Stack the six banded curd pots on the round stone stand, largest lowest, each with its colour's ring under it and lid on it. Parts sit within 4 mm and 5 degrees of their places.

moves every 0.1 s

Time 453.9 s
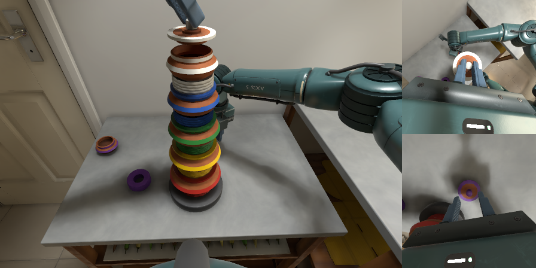C542 R510612363499600503585500553041e567540314 L500518331546581536561501421015e408502290

L500505499
L499510499
L499511500
L500510500
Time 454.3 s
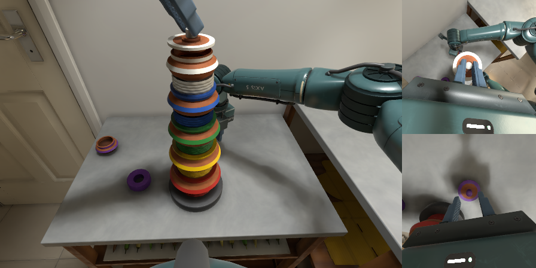C542 R510612363499600503585500553041e567540314 L499521331546581536561501421015e406504290

L500508500
L500505500500500500519
L500503500
hold
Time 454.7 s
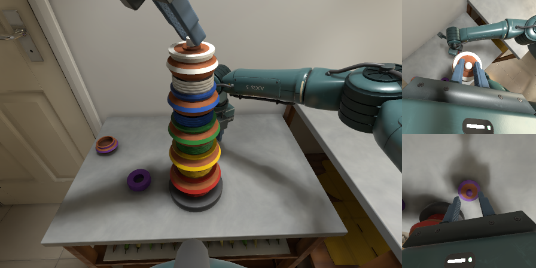C542 R510612363499600503585500553041e567540314 L500524331546581536561501421027e406505290

hold
L500498500
L500491500
L498483499500500500540
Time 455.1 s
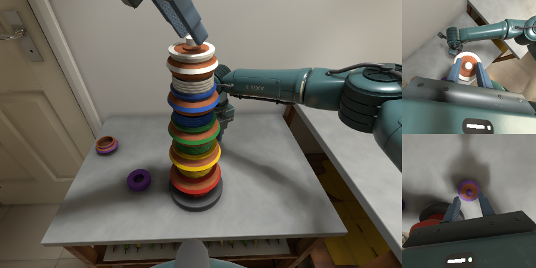C542 R510612363499600503585500553041e567540314 L499522331546581536561501421034e406504290

L485483496499498501540
L471488494498496502540e484496486
L460503493497495502540e474504482
L457519493497495502532e469514482
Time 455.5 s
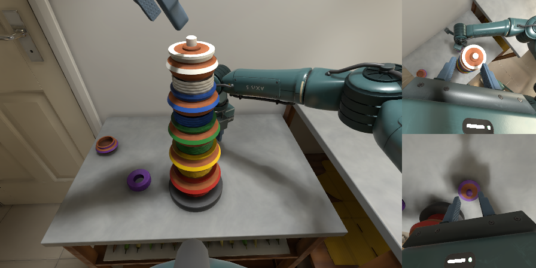C542 R510612363499600503585500553041e567540314 L488518329543583536565500424062e400503285

L463533496497495503500e471520486
L471541499497495503500e476520489
L478547501497494503500
L483549503497494502500
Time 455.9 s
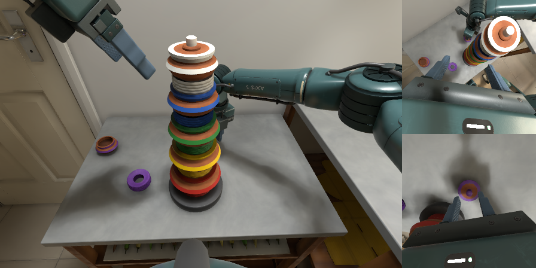C542 R510612363499600503585500553041e567540314 L474535328536586536571499430085e389513279

L487550504497495502500
L488550504497495503500
L488550504497494503500e494515499
L489551505497494503500e494514499
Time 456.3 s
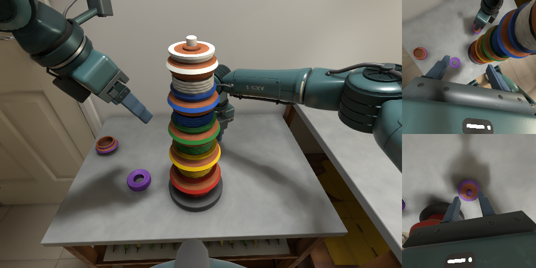C542 R510612363499600503585500553041e567540314 L469558330530589535577499436085e384521279

L489550506497494502500e496516501
L490550506497495502500
L490550505497495503500
L489550505497494503500
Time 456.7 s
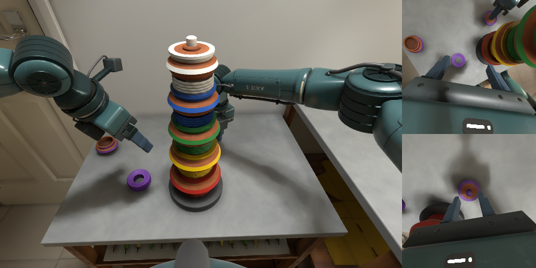C542 R510612363499600503585500553041e567540314 L464581333524592533582499442085e383529280

L490549506497494502500
L490550506497495502500e503516506
L490546505498495503500e505513507
L492540505498495502500
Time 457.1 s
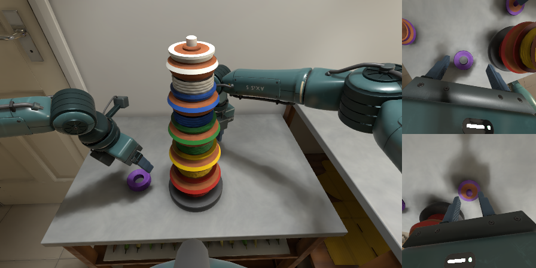C542 R510612363499600503585500553041e567540314 L459603335517594530586500449085e384537283

L494530504498497501500
L495520502499498501500
L498509501
hold
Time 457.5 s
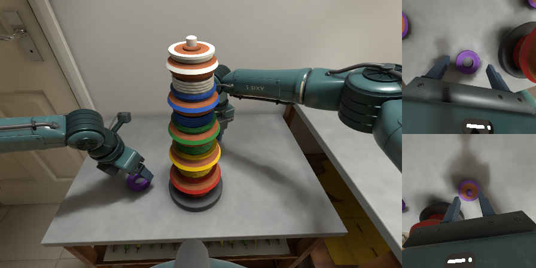C542 R510612363499600503585500553041e567540314 L457612336515594529588501453085e385541284

L500500500
hold
L500502500
L500511500
L500520500
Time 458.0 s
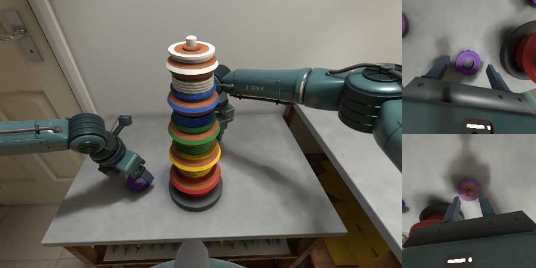C542 R510612363499600503585500553041e567540314 L457616337515594529588501453085e385542284

L500521500
L500517500
L500510500
hold
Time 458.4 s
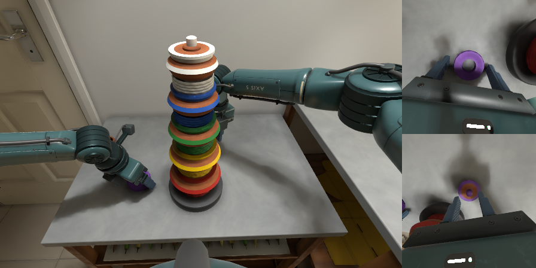C542 R510613363499600503585500553041e567540314 L457622337515594529588501453085e386545285

hold
L500500500500500500460
L500500500500500500460
L500500500500500500460
L500500500500500500460
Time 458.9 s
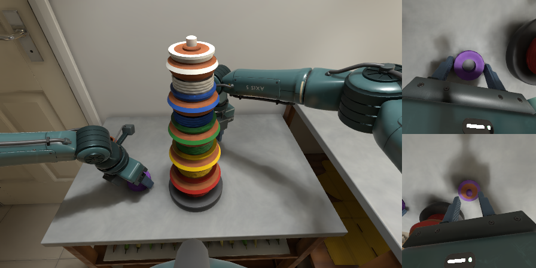C542 R510612363499600503585500553041e567540314 L457622337515594529588501453067e386545285

L500500500500500500460
L500500500500500500490
L500498500500500500490
L500493500500500500490
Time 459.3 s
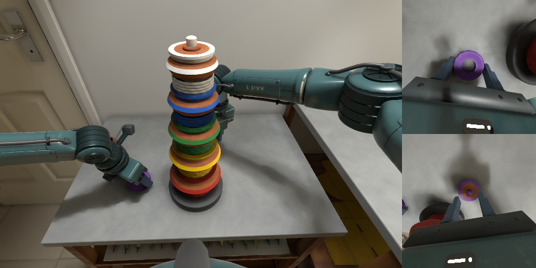C542 R510612363499600503585500553041e567540314 L457622337515594529588501453065e386545285

L500485500
L501473500e498485499
L502463499e499480498
L503456498
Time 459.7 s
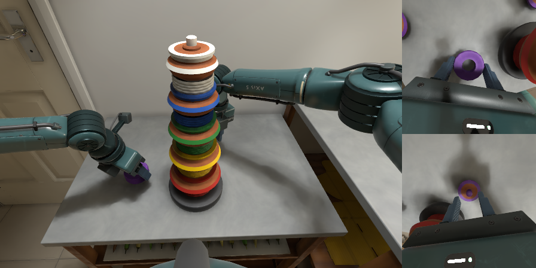C542 R510612363499600503585500553041e567540314 L458610336515594530588501453065e385539284

L504451498
L505449499
L505451499
L506451498e503477499
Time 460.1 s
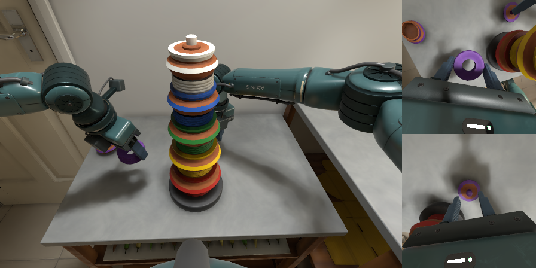C542 R510612363499600503585500553041e567540314 L460588336515594530588501453065e385531283

L507450498e507475501
L507449499e507477501
L507451499e509479502
L508451498e510479502
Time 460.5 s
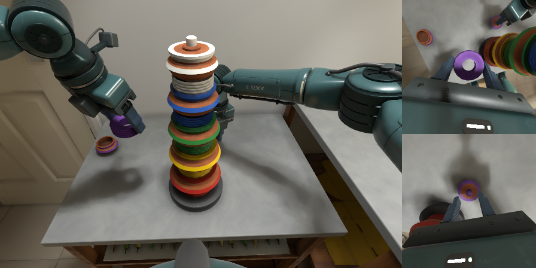C542 R510612363499600503585500553041e567540314 L463566335515594529588500453065e388521283

L509451498e512478503
L510450499e514477503
L511451499e516478504
L514452498e519477504
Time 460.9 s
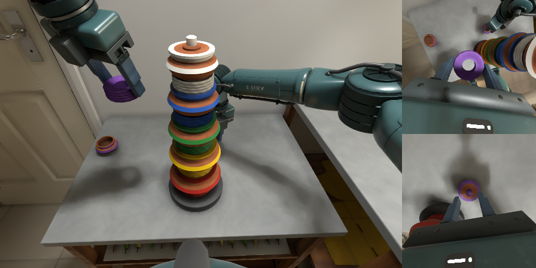C542 R510612363499600503585500553041e567540314 L467543334515594529588500453065e394511284

L516453498e522475504
L520454498
L524457498
L532463498
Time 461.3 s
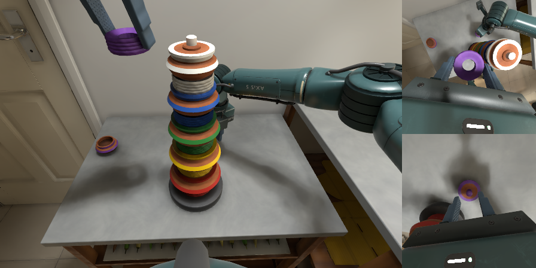C542 R510612363499600503585500553041e567540314 L476523332515595529588500453065e405500286

L538471498
L541484498e537482506
L539496498500500500500
L530502499
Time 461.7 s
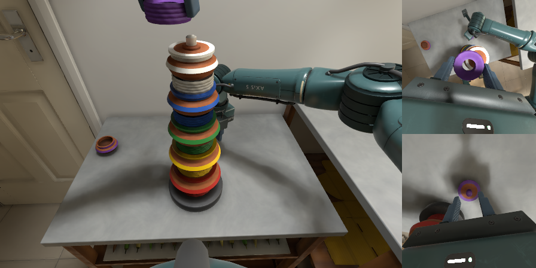C542 R510612363499600503585500553041e567540314 L493515331515595529588501453065e420493289

L520505500
L509504500
L502501500
hold
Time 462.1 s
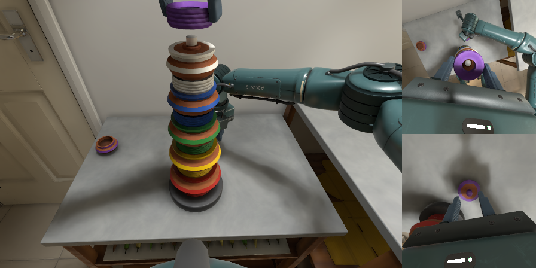C542 R510612363499600503585500553041e567540314 L499516331515595529588500453065e425492290

hold
L500507500
L500515499
L500516499
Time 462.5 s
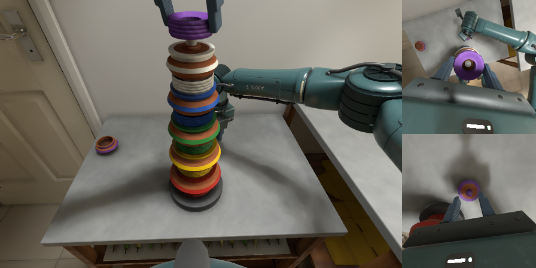C542 R510612363499600503585500553041e567540314 L499520331515595529588500453065e423494291

L500513500
L500510500
L500508500500500500516
hold
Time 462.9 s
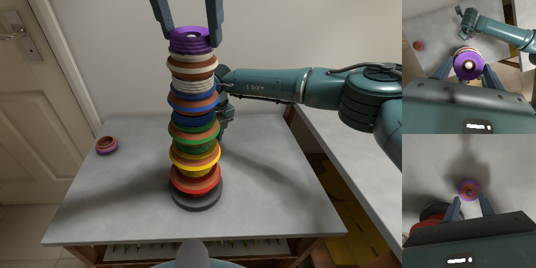C542 R510612363499600503585500553041e567540314 L499524331515595529588500453074e422496292

hold
L500500500
L500498500
L500488500
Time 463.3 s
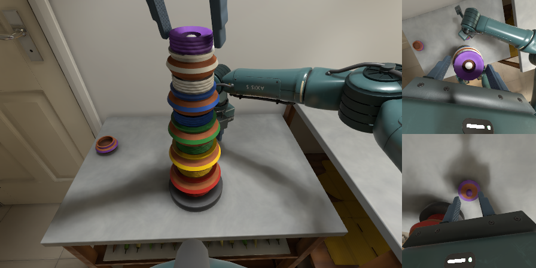C542 R510612363499600503585500553041e567540314 L499524331515595529588500453081e422496292

L497477501e505489494
L486476505
L472480511501499500495
L461489517501498500500
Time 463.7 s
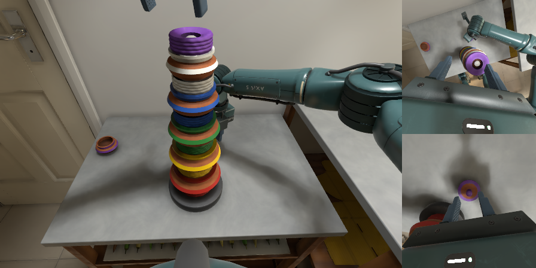C542 R510612363499600503585500553041e567540314 L491514334515594530589501454076e420493290

L455498519501498500500
L455510520501498499500e469514494
L457521519e469517494
L463531518501499500500e470521496
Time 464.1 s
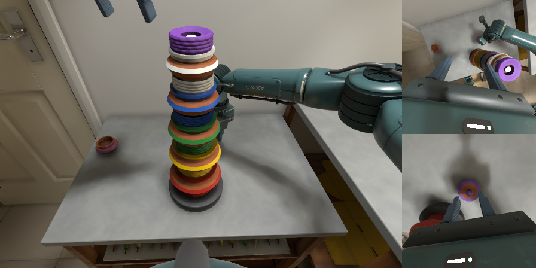C542 R510612363499600503585500553041e567540314 L471520343515594531590500456076e407499287

L470537516502498500500e473523497
L475542514e476524497
L477545513501499500500e479524497
L479546512501498500500e480524496
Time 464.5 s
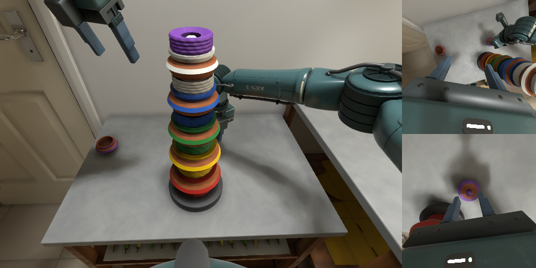C542 R510612363499600503585500553041e567540314 L460539349515593533591501458076e396510286

L479546512501498499500e482523495
L479545512
L479545512501499500500
L479545513501498500500
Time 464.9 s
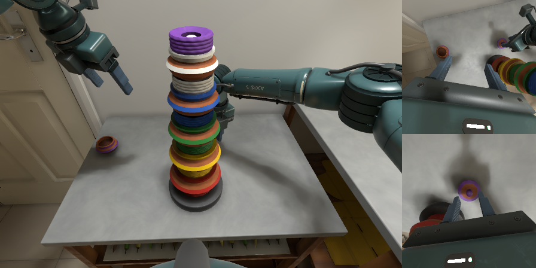C542 R510612363499600503585500553041e567540314 L451559355514593535591501460076e389520284

L478545513501498499500
L476544513e489518493
L476544513502499500500
L476543513502498500500
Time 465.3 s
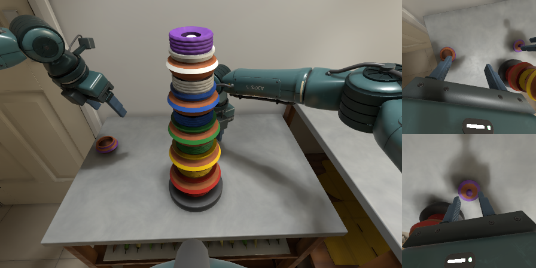C542 R510612363499600503585500553041e567540314 L440580361514592537592501462076e385529282

L476543513
L475542514501498499500
L474542514
L476538512501499500500e500513501
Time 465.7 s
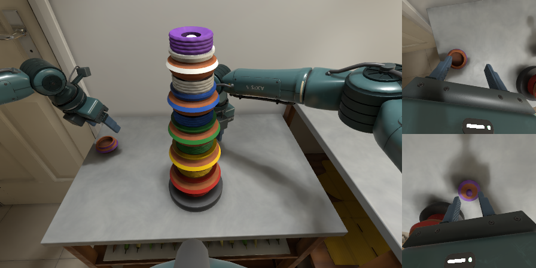C542 R510612363499600503585500553041e567540314 L429598367515591538593500464076e383538281

L479533511501499500500
L484525509501499500500
L489516506501499500500
L494508503
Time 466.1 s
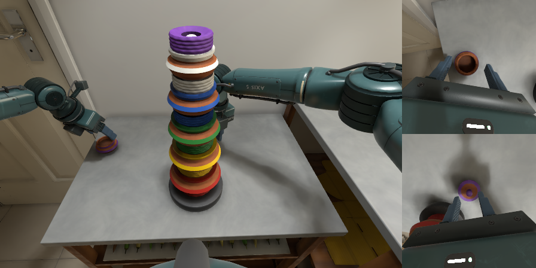C542 R510612363499600503585500553041e567540314 L423608370514591539594501465076e383542281

hold
hold
hold
L500507500
L500515500
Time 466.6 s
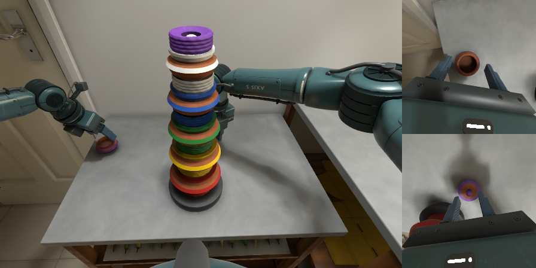C542 R510612363499600503585500553041e567540314 L422610370514591540594501465076e383543282

L500516500
L500513499
L500507500
hold
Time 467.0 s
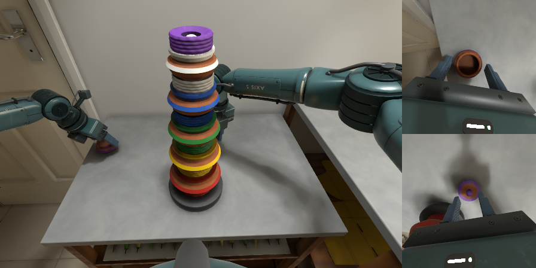C542 R510612363499600503585500553041e567540314 L422615370514591540594501465076e384545282

L501500500
L501500500500500500460
L500500500500500500460
L500500500500500500460
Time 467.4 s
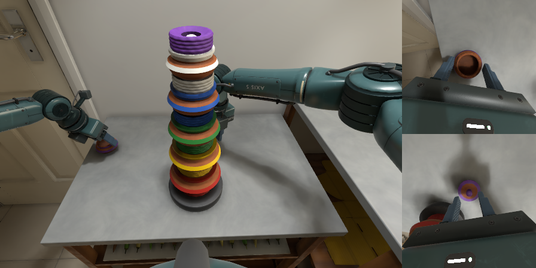C542 R510612363499600503585500553041e567540314 L423615370514591540594501465061e384545282

L500500500500500500460
L500500500500500500490
L500500500500500500490
L500499500500500500490
L500493500
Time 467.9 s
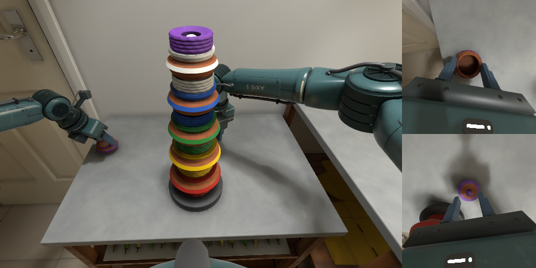C542 R510612363499600503585500553041e567540314 L423615370514591540594501465055e384545282

L501485499
L508474496e497487497
L515464493e497484496
L520457490e498482497
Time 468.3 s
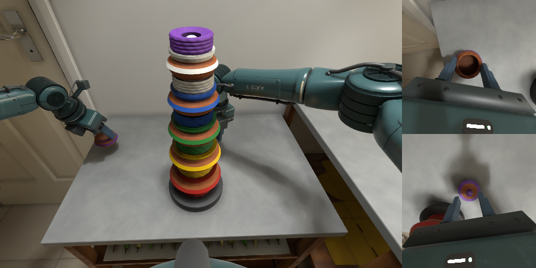C542 R510612363499600503585500553041e567540314 L426604369514591540594501465055e383541281

L523455487e500481499
L526454487e500481498
L526454487e503481501
L526454488
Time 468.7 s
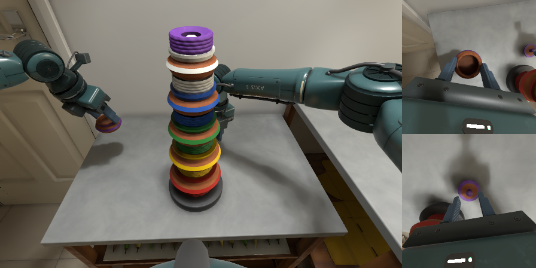C542 R510612363499600503585500553041e567540314 L437584363514591540594501465055e383532280

L525454488
L525454488
L525453488
L524452488e511477505
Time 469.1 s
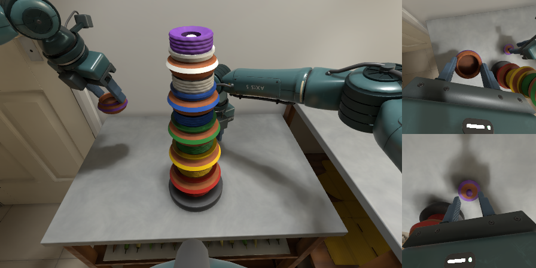C542 R510612363499600503585500553041e567540314 L448563357514591540594501465055e387524283

L523453488e513475505
L522453489e514477505
L522451489e516477505
L522451490e518475504
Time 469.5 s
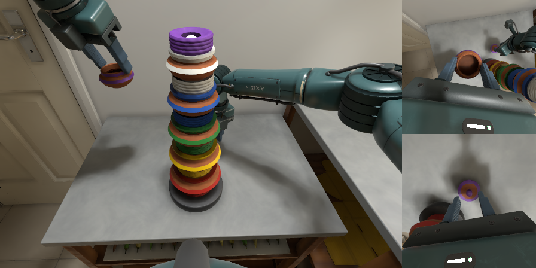C542 R510612363499600503585500553041e567540314 L458542352514591540594501465055e393513285

L522452490e520474503
L522453489e521475502
L525453487e524474502
L529457486e527475502
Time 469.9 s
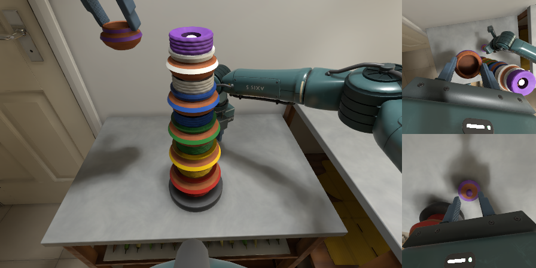C542 R510612363499600503585500553041e567540314 L468521347514591540594501465055e403502286

L533461484e529476501
L538471481e530478500
L542480479
L542492479
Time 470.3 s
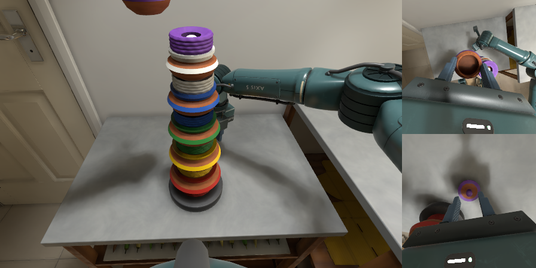C542 R510612363499600503585500553041e567540314 L485507338514591540594501465055e417492287

L538502481
L529506486
L519505490
L509503495
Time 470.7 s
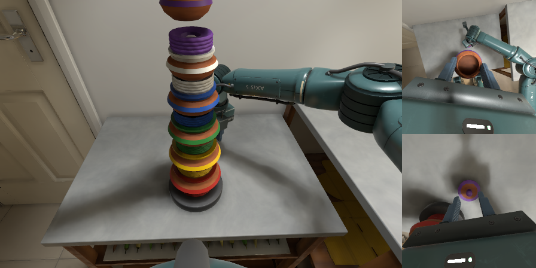C542 R510612363499600503585500553041e567540314 L498509331514591540594501465055e424489288

L502501499
L500500500
hold
R500501500 L500501500
R500508500 L500504500
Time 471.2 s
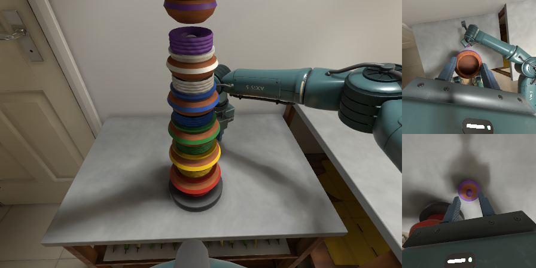C542 R510613363499600503585500553041e567540314 L499509331514591540594501465055e425489288

R500515500 L500508500
R500517500 L500509500e496501499
R500515500 L500508500
R500511500 L500506500
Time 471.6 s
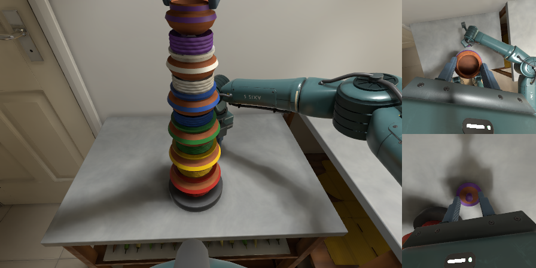C542 R510619363499600503585500553041e566544314 L499513331514591540594501465055e424490288

R500507500 L500504500
R500504500 L500502500
hold
hold
R500500500500500500460 L500501500500500500517
